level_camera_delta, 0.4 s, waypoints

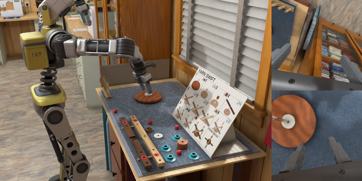R 46 666 1591, 24 95 19, 61 0 -80, 53. L -334 341 2002, 23 97 11, -43 0 90, 110. Base. Camera 778, -1 39 92, 100 2 0

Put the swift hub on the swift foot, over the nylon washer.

R494500350500509499500 L500500500 B500500500
